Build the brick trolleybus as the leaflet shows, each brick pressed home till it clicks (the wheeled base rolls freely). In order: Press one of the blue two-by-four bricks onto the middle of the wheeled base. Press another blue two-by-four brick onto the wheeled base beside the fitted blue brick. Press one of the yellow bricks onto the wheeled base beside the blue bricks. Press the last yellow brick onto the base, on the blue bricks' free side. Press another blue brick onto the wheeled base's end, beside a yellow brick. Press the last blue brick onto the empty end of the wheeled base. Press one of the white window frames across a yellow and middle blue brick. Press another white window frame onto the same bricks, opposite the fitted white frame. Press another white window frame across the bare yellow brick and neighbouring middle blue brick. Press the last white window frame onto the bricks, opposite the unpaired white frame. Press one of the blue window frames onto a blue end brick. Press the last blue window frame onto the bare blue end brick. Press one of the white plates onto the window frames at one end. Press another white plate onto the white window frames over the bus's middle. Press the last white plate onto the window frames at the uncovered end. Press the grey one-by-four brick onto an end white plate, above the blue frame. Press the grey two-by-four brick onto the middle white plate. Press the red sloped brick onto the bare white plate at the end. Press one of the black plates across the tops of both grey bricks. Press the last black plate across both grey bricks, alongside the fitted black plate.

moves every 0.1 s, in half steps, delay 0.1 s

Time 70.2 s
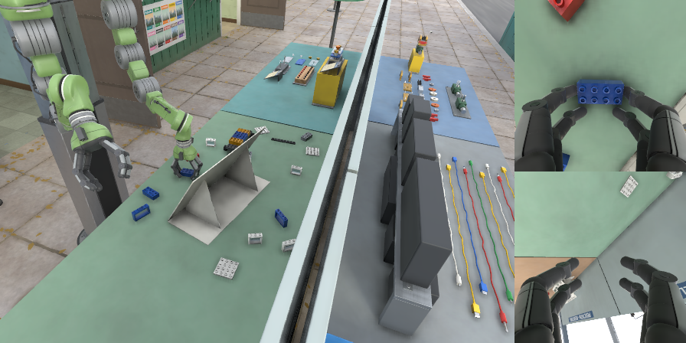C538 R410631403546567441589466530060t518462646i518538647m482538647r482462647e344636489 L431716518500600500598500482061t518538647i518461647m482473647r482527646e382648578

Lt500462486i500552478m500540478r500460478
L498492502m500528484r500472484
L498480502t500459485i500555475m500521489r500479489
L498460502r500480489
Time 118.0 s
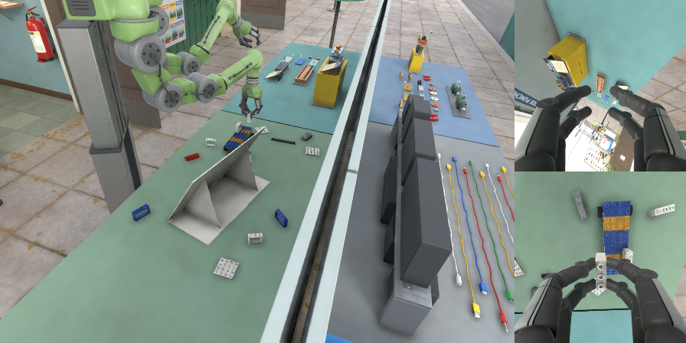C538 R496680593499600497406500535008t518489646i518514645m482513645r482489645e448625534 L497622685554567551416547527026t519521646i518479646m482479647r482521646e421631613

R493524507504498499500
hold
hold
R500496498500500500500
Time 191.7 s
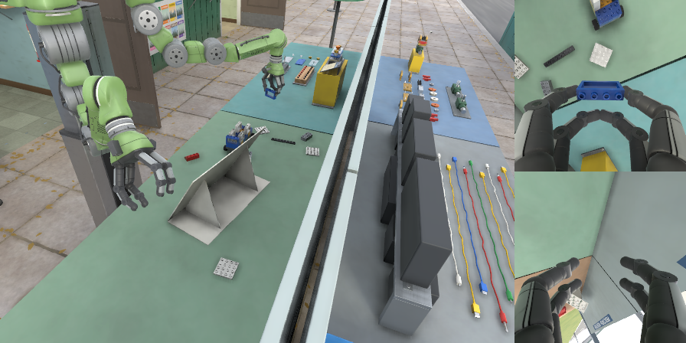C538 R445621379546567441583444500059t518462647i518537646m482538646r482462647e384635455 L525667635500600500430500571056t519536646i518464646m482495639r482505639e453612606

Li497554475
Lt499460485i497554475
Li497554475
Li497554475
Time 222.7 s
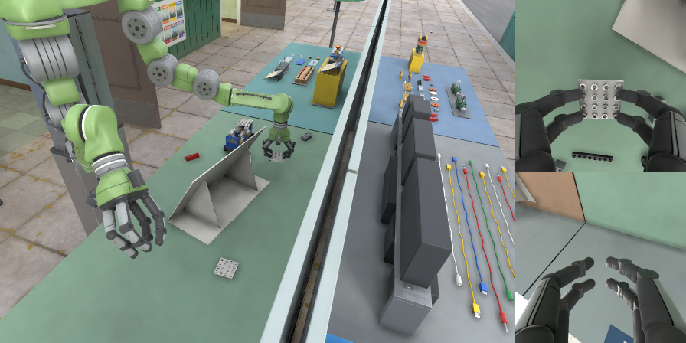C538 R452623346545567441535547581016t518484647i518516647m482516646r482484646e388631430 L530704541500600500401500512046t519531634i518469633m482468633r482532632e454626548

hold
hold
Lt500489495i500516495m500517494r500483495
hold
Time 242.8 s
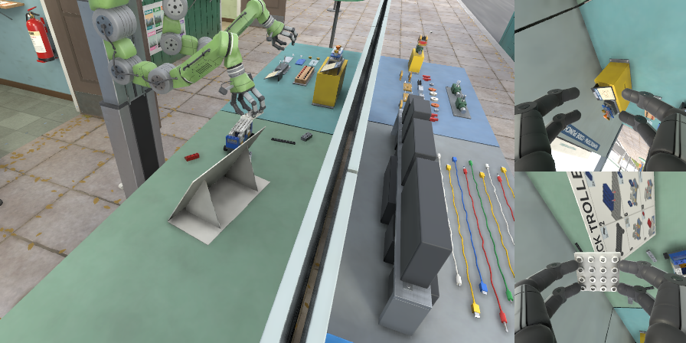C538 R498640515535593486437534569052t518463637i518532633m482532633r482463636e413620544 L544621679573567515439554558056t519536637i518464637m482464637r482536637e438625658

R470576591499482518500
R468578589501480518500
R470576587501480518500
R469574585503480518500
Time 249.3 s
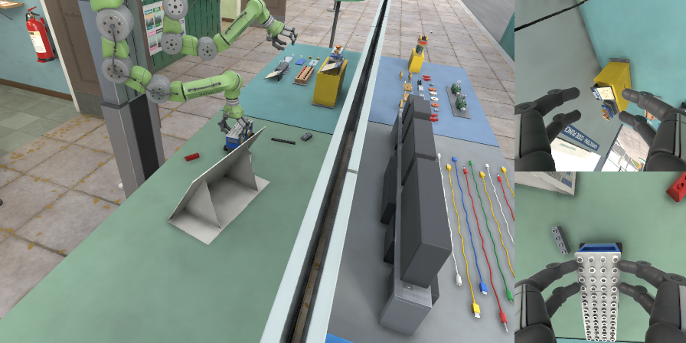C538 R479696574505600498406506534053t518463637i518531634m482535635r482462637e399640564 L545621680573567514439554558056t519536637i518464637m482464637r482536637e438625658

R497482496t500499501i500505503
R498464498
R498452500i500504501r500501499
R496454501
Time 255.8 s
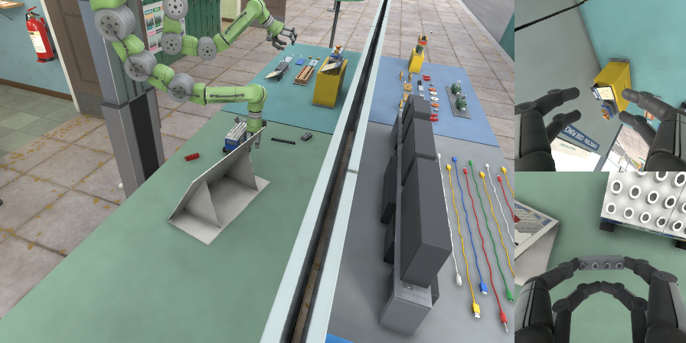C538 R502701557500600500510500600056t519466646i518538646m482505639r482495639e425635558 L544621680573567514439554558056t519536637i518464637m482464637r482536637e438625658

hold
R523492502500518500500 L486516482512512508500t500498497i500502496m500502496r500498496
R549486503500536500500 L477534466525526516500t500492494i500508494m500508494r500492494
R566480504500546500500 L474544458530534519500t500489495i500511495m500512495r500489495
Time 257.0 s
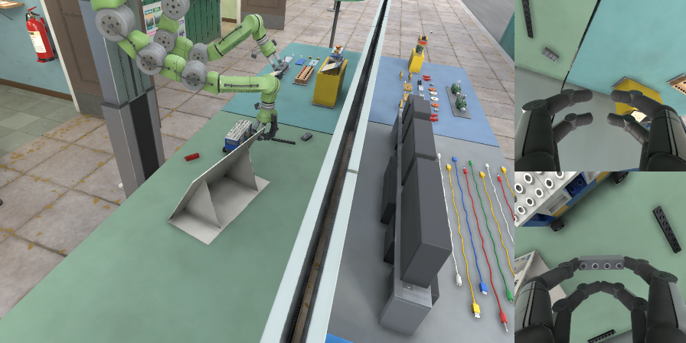C538 R514693563501600500582499557056t519466646i518538646m482505639r482495639e436625561 L530646658554583511487496599021t519520631i518483631m482483630r482517630e429632651

R401476502500568502500 L458558439529560527500t500500499i500503499m500502499r500498499
R396476501500570502500 L455558435528564527500t500500499i500501500m500500501r500499500
R398478501500570502500 L451556434526566528500t500499500i500499500m500499500r500501500
R404484500500566502500 L449554436523568526500i500499500m500499500r500501500
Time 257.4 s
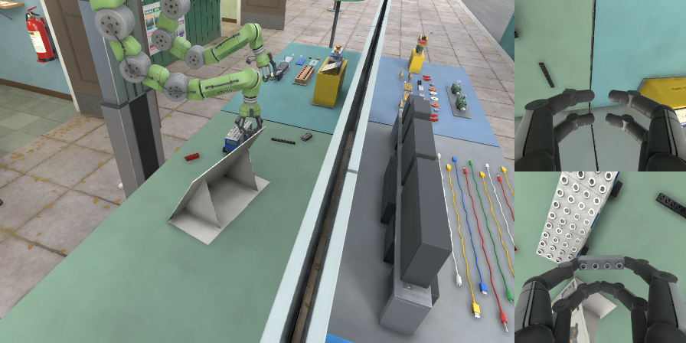C538 R491687564501600500600499506056t519466646i518538646m482505639r482495639e412639561 L520659643540591508538475589017t519518630i518485630m482484631r482515630e425634648

R416494499500556502500 L451552434521568525500
R441510499500540502500 L451550434517568525500
R465520500501524504500 L451550434515570526500
R484516499 L451550436511572524500
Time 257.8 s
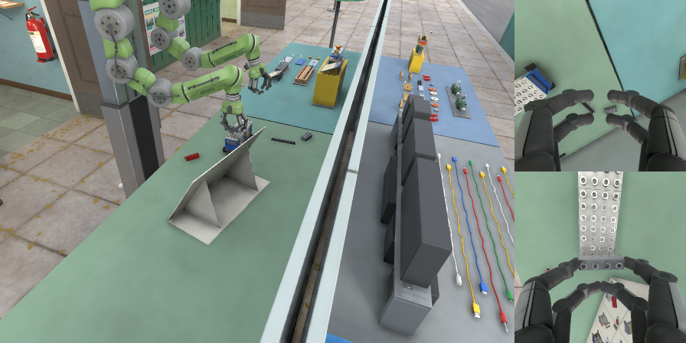C538 R477686564502600500596498472056t519466646i518538646m482505639r482495639e402644560 L510669631528596506576474560016t519516631i518484630m482484630r482516630e423636647

R494506499500502502500 L451548436508572523500
L449544436506572523500
L450542438504570522500
R498498500 L453544444502562520500
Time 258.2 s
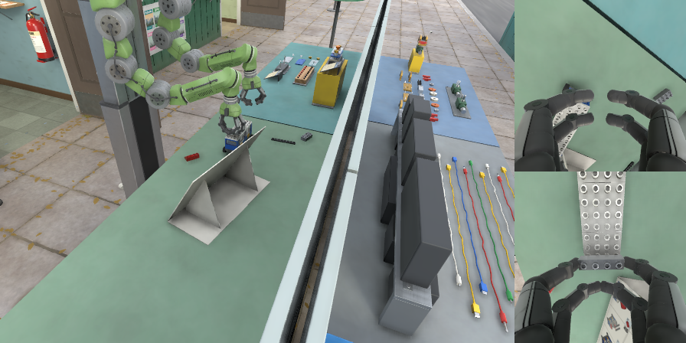C538 R475688564500600500594500467056t519466646i518538646m482505639r482495639e400645560 L498681615510599502599489502016t519516631i518484630m482484630r482516630e423637644

R498498500 L461544454499552516500
L474542470498534511500
L486536482497520505500
L493518493
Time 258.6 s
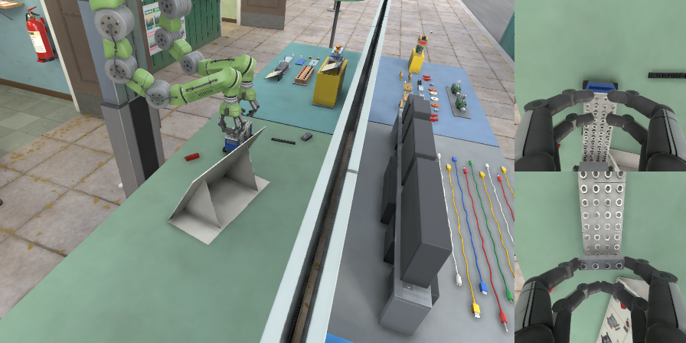C538 R475688564500600500595500467056t519466646i518538646m482505639r482495639e401645560 L491690607501600501595499470016t519516631i518484630m482484630r482516630e423639642

L496504499
hold
hold
R497500493 L500500498500500500500
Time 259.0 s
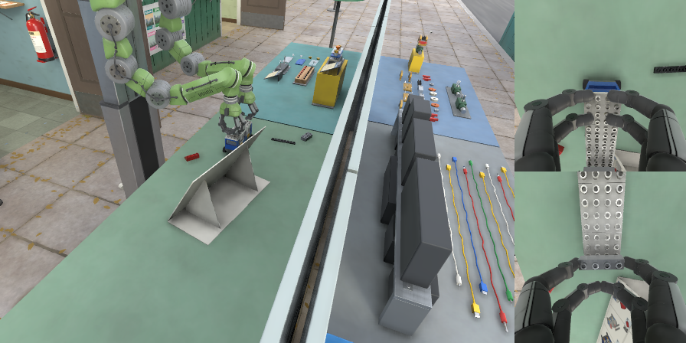C538 R475688564500600500595500467056t519466646i518538646m482505639r482495639e401645560 L490693606500600500594500467016t519516631i518484630m482484630r482516630e423640642

R495504487 L499502494
R495504483 L499502492
R495504485500502498500 L499502494
R496502491 L497502494
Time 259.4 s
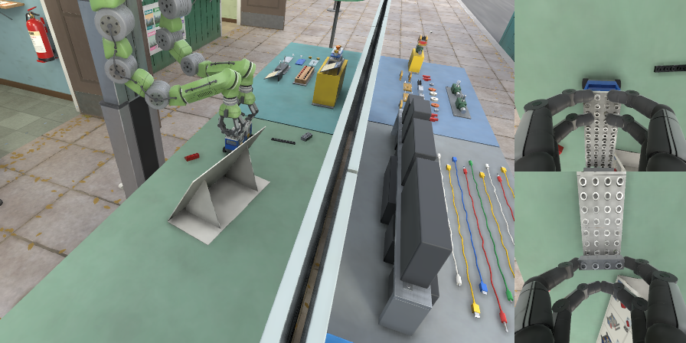C538 R475689561500600501595500467056t519466646i518538646m482505639r482495639e400645559 L490693605500600500594500467016t519516631i518484630m482484630r482516630e423640642

R495504497 L497502493
R496504501 L497502493
R498506500 L497504494
R498506500 L497504494500502502500
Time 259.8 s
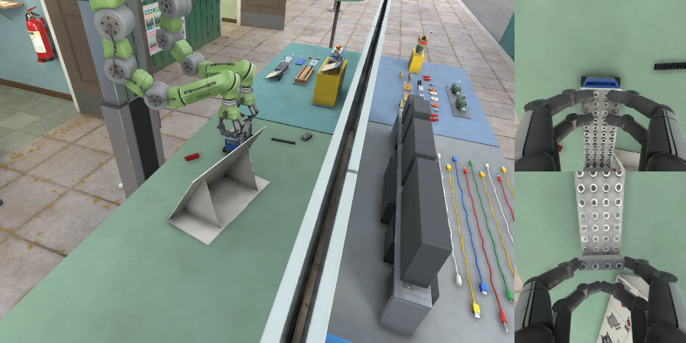C538 R474690560501600500594499467056t519466646i518538646m482505639r482495639e399646559 L490694603500600500594500467016t519516631i518484630m482484630r482516630e423640641

R498506500 L499504494
R496502501 L499504496500500500500
R496500501 L498506498
R498502500 L498508500
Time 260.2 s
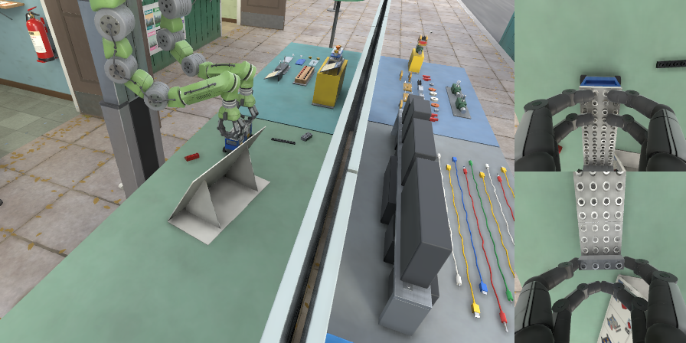C538 R474691560501600500594499467056t519466646i518538646m482505639r482495639e399646559 L490695602499600500594501466016t519516631i518484630m482484630r482516630e424641641

R502502500 L498508500e502510500
R500506500e506496499
R498510500
R498514498
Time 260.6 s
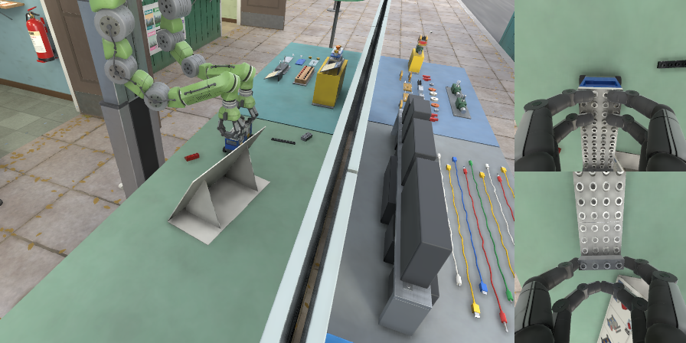C538 R475691560501600501594499467056t519466646i518538646m482505639r482495639e399646559 L490696602500600500594500466016t519516630i518484630m482484630r482516630e424642641

R498516498
R498516498
R498516498
R498516498
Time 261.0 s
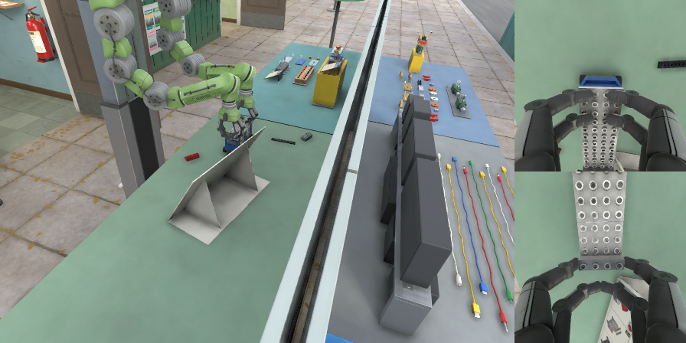C538 R475692560501600501594499467056t519466646i518538646m482505639r482495639e399646559 L490696602500600500594500466016t519516630i518484630m482484630r482516630e424641641

Li500500501
R498508498
R498500498
R498498498 Lt499501501
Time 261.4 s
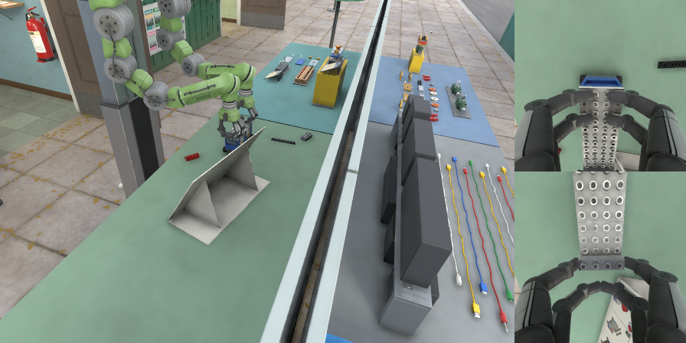C538 R475692561501600501594499467056t519466646i518538646m482505639r482495639e399646559 L490696602500600500594500466016t519516630i518484630m482484630r482516630e424641641

hold
hold
Li500499501
R498500500
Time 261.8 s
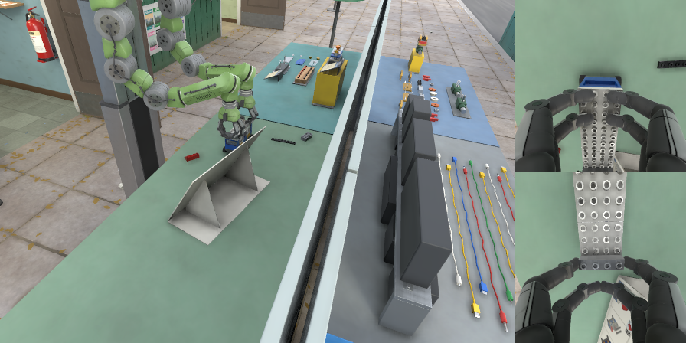C538 R475692560501600501594500467056t519466646i518538646m482505639r482495639e399646559 L490696602500600500594500466015t518516630i518485630m482484630r482516630e424641641

Rt500527492i500461488m500486492r500514492
Rt500506499i500490499m500496498r500504498 Lt500501502r500500501
Rt500499500i500501500m500501500r500499500
Rt500499500i500501500m500501500r500499500
Rt500499500i500501500m500501500r500499500
Rt500498500i500501500m500502500r500498500 Lt501502501i500498501
Rt500493500i500506500m500512503r500488503
Rt500487500i500513500m500527506r500473506
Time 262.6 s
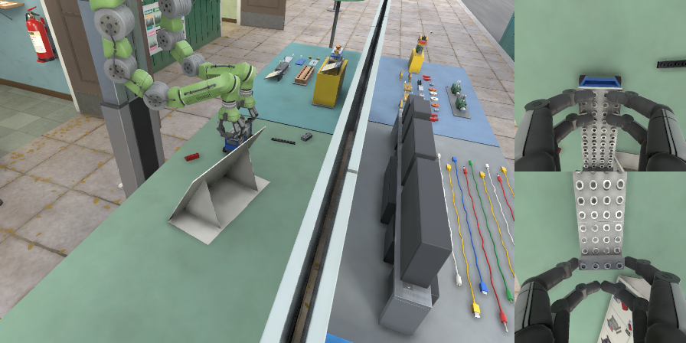C538 R474692560501600500594499467063t519463646i518541646m482508640r482492640e399646559 L490696602500600500594500466015t518515631i518484631m482484630r482516631e424641641

Rt500490500i500511500m500532506r500468506
Rt500496501i500505500m500525504r500475504
Rt500501500i500499500m500514501r500485501
Rt500503500i500496500m500507500
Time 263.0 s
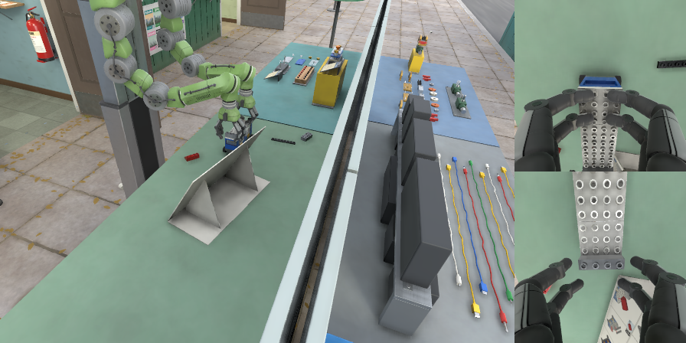C538 R474692560501600500594499467084t519452647i518552647m482541647r482460647e399646559 L490696602500600500594500466016t519516631i518484631m482484630r482516631e424641641

R498490500i500495500 L498494502
R498464500i500495500r500498500 L498466502
R496438491t500504500i500497500m500495500r500504500 L501436504500496500500i500501500
R493424463493500497500t500505500i500495500r500505500 L508422513500480500500t500499499i500501499
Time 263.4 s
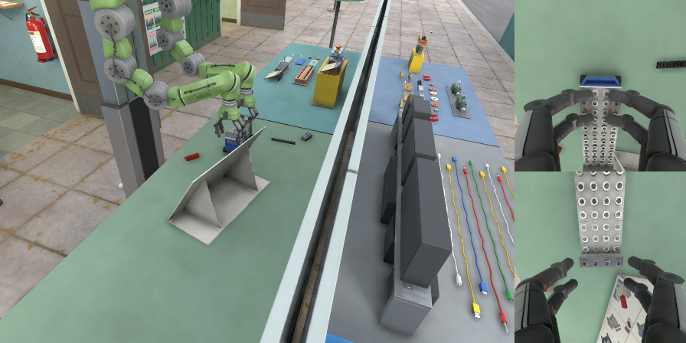C538 R475687560501600500594499467077t519454646i518547647m482545646r482455647e399644559 L490692602500600500594500467018t519517632i518483631m482484630r482516631e424639641

R489424433488500492500t500505500i500495500m500495500r500505500 L517430525500462500500t500503499i500497499m500496501r500504500
R485438409486502488500t500505500i500495500m500497500r500504500 L528466540500444500500t500509500i500491500m500490501r500510500
R484452395481502487500i500495500m500498500 L538498550500430500500t500514501i500486500m500486501r500514500
R486458391481502487500i500497500m500497500r500503500 L541516553500426500500t500513502i500486502m500486502r500514502e524502508
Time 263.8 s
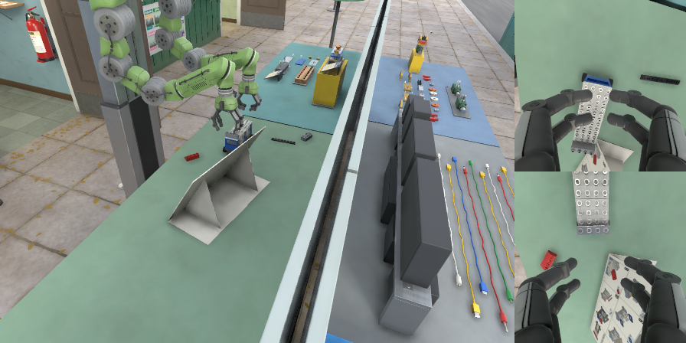C538 R473674547507600494594492467066t519460646i518542647m482540646r482460647e397640557 L494681607500600500600500492024t519521631i518480631m482480631r482520631e427634641

R485458389481502487500t500507500i500490499m500489499r500511499e485494483 L543518553502424500500i500490502e524506508
R483458389479502488500t500500501i500498500m500499500r500501500e485492483 L539520554502424500500e524504508
R484454391479502488500t500499500m500502500r500498500 L539518554502426498500m500498501e522498510
R482452392481502485500t500497500 L536520552500426498500
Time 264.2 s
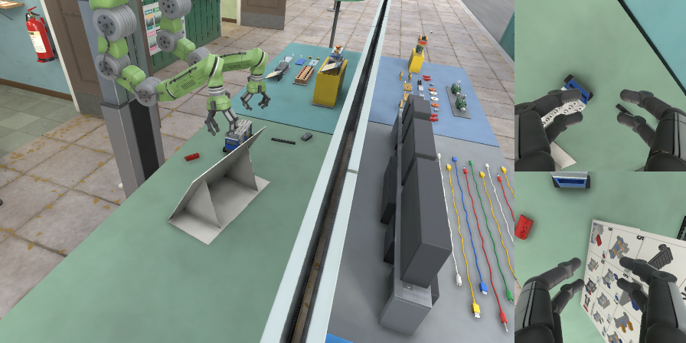C538 R470665523516597481592478468054t519465647i518535646m482533646r482467646e393639553 L504685619499600500588501547051t519534633i518467633m482467633r482533633e431634643

R481450390481500485500r500497500 L538520552500424498500
R482450392479500488500 L541520553502424500500
R482448393479502488500 L541518553502426500500
R482446393481502485500 L541518553502426498500
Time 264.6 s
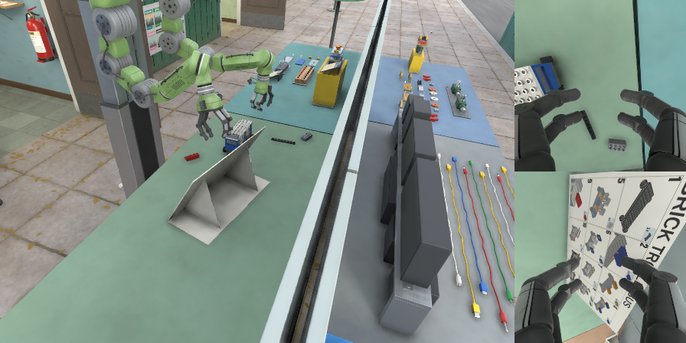C538 R467654499526591468589465471059t519462647i518538647m482537646r482463646e393639548 L512689630499600500549501587052t519534633i518466633m482466633r482533633e437633645

R480442394481502485500 L538518552502426498500
R478440396481502485500 L538520552500426498500
R477440399481502485500 L539518554500426498500
R477438399481502485500 L539518554502424498500
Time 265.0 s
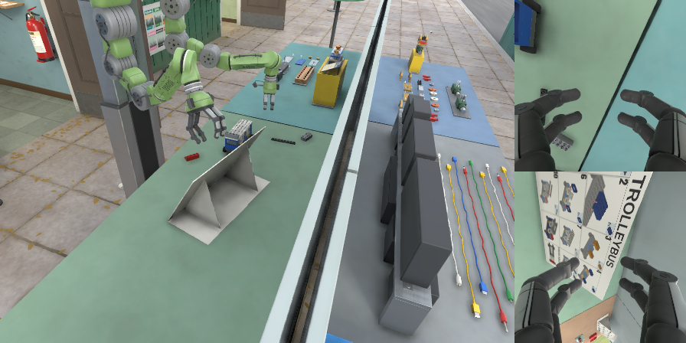C538 R463642476535583456584452476059t519462647i518538647m482537646r482462646e394638541 L521694642499600500495500600052t519534633i518466633m482466633r482533633e445631648

R478438402481502487500 L538518552502424500500
R479440410483500487500 L538518552502426500500
R482448424486500488500e502486465 L538518552502428498500
R483460444488502490500e498488476 L534516549502434498500
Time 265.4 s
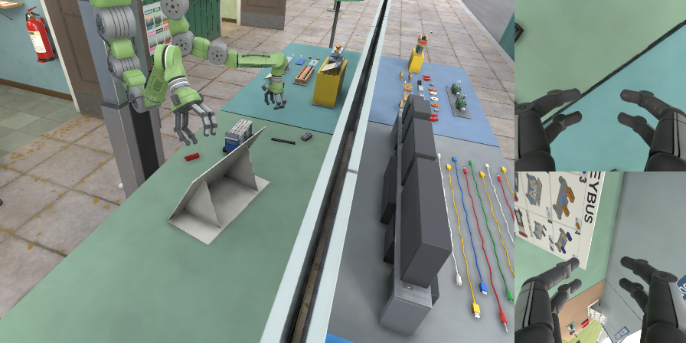C538 R459628454542573446579441482059t519462647i518538647m482537646r482462646e396635530 L530698653499600500442499581052t519534633i518466633m482466633r482533633e454627652

R487470462491502494500 L529514543500442498500
R493484483 L522510532500456498500
R497494496498500498500 L514506522502470498500
L506502509502484498500
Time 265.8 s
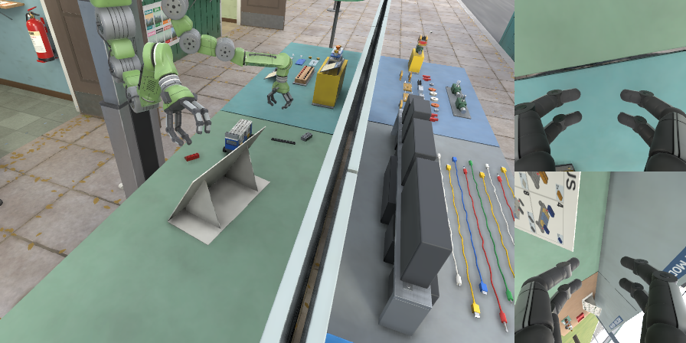C538 R457622445545567441576436485059t519462647i518538647m482537646r482462646e395633526 L537702662499600500413499549052t519534633i518466633m482466633r482533633e462624656

R496500501
hold
hold
L498498500
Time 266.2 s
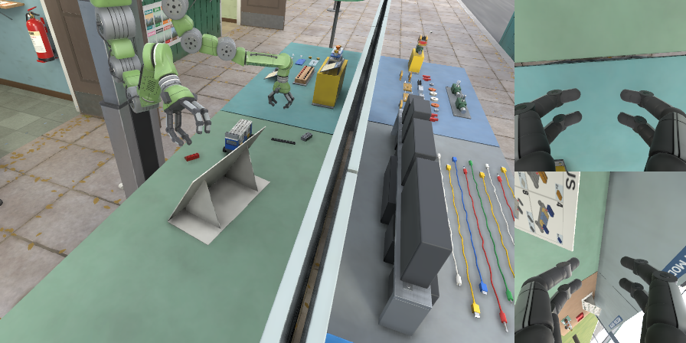C538 R457622445545567441575436485059t519462647i518538647m482537646r482462646e395633526 L538702663500600501410500543052t519534633i518466633m482466633r482533633e463624657

hold
R498500502
R499500504
hold
hold
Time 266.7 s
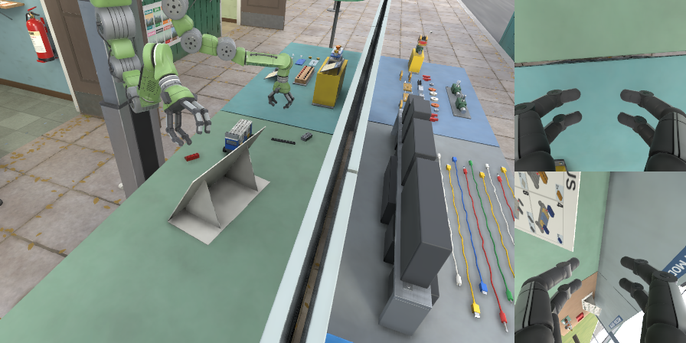C538 R457622445545567441575436485059t519462647i518538647m482537646r482462646e395634526 L538702663500600501410500543052t519534633i518466633m482466633r482533633e463624657

hold
B504500495
B514501483
B526502468
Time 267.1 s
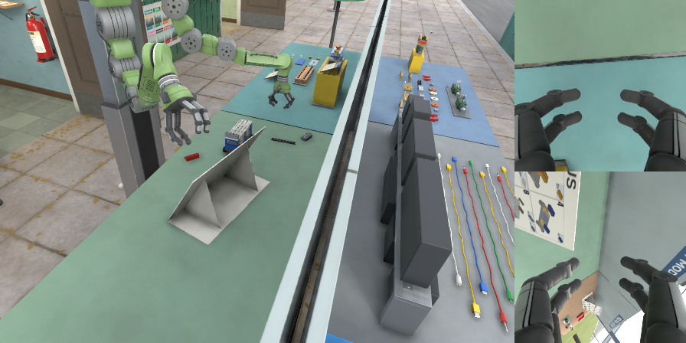C538 R456622444545567440575436485059t519462647i518538647m482537646r482462646e395634526 L539702661500600500410500544052t519534633i518466633m482466633r482533633e463624656

B536502456
R511506494 B542502449
B543503448
B539503452
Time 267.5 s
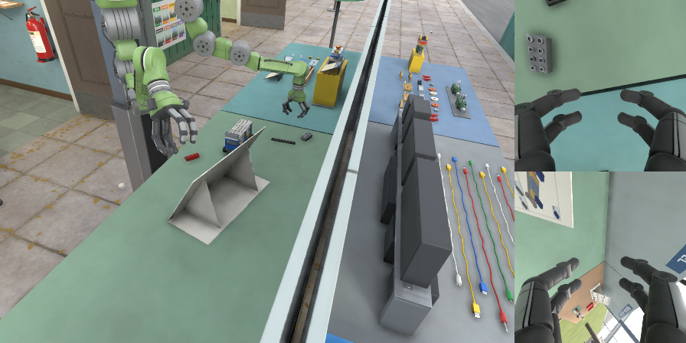C538 R448622426535567434572436473059t519462647i518538647m482537646r482462646e399634517 L563703628500600501418499557052t519534633i518466633m482466633r482533633e487624634

B532502461
B521501474
B508500489
hold
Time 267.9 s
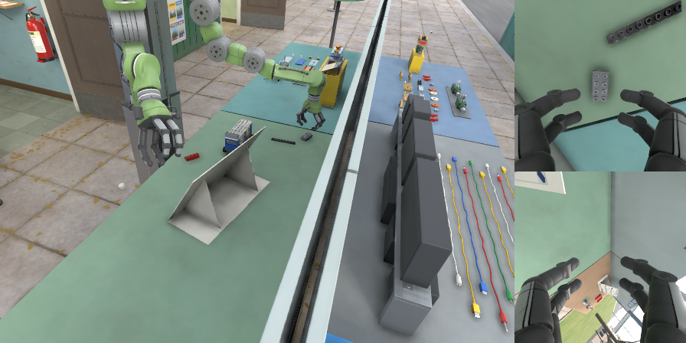C538 R441623417529567432570436467059t519462647i518538647m482537646r482462646e400634512 L573703609500600501423499564052t519534633i518466633m482466633r482533633e497624622

hold
hold
hold
hold
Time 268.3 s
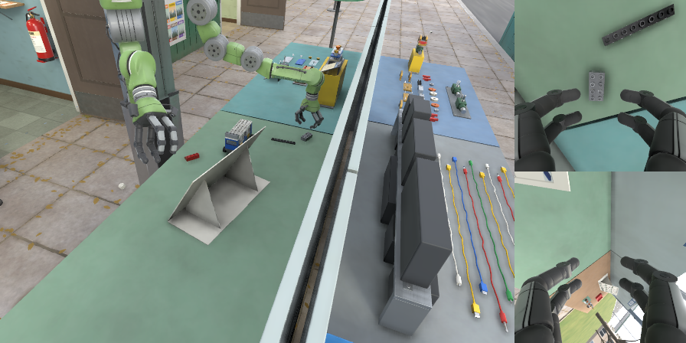C538 R439622419530567432569436468059t519462647i518538647m482537646r482462646e400634512 L571702611500600500423500564052t519534633i518466633m482466633r482533633e497624622

hold
hold
hold
hold
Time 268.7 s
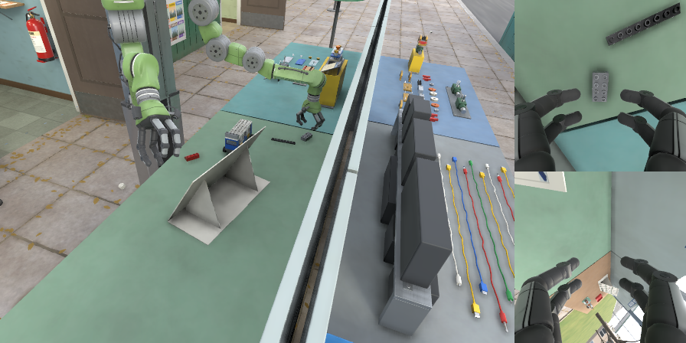C538 R441622418529567432570436467059t519462647i518538647m482537646r482462646e400634512 L573702609500600501423499564052t519534633i518466633m482466633r482533633e497624622

L494522499500502500500t500498498i500502498m500502498r500499498
L495548495498504500500t500496498i500505499m500505499r500496499
L497554494t500498498i500502498m500502498r500498498
L500546498t500498500i500505499m500505499r500495499
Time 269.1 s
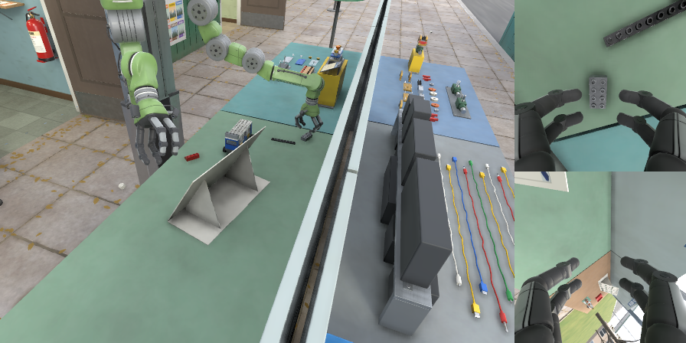C538 R440622418530567432570436467059t519462647i518538647m482537646r482462646e400634512 L572710609499600500424500565045t519531631i518469632m482469632r482531632e499626621

L498540500t500492498i500514495m500513495r500486495
L496536503t500501500i500500499m500500499r500500499
L496526503t500502500r500503501
L498516500i500493502r500507502
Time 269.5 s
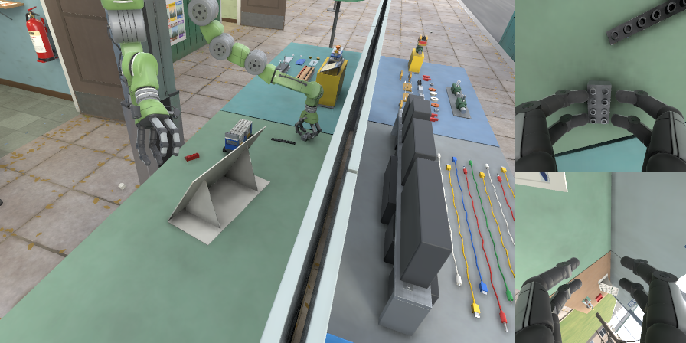C538 R440622418529567432570436467059t519462647i518538647m482537646r482462646e400634512 L572718609499600500424500565037t519528630i518475629m482475630r482525629e500627621

L498508500
hold
hold
Li500503500m500503500r500497500
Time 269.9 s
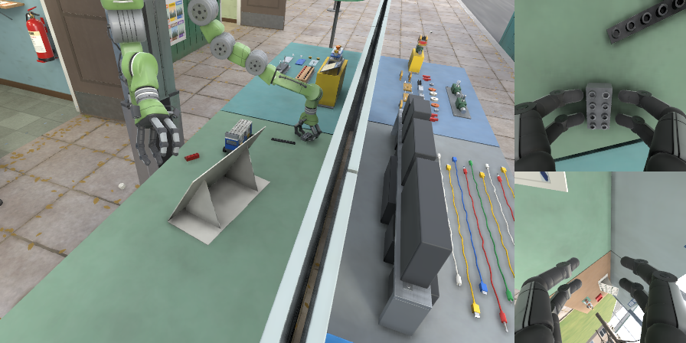C538 R440622418529567432570436467059t519462647i518538647m482537646r482462646e400634512 L572720609500600500424500565044t519530631i518470631m482470630r482530631e501627621

Lt500494500i500508500m500508500r500491500
Lt500489500i500512500m500512500r500488500
Lt500488500i500511500m500511500r500489500
Lt500491500i500505500m500501500r500500499
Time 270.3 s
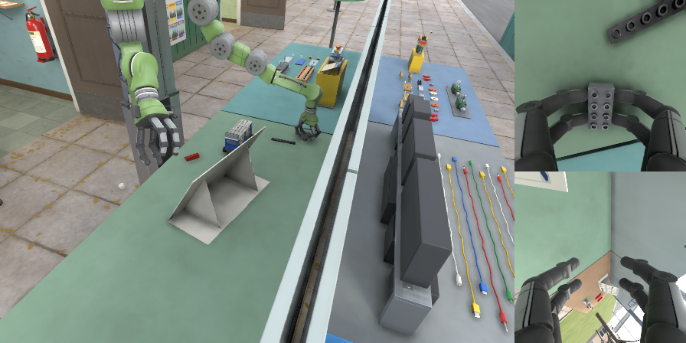C538 R440622418530567432570436467059t519462647i518538647m482537646r482462646e400634512 L572720609500600500424500565029t519523631i518478631m482478631r482522631e501627621

Lt500498497i500511494m500511494r500489494
Lt500491492i500523485m500523486r500477486
Lt500484488i500530477m500530479r500470479
L498496500i500527481m500528482r500470481
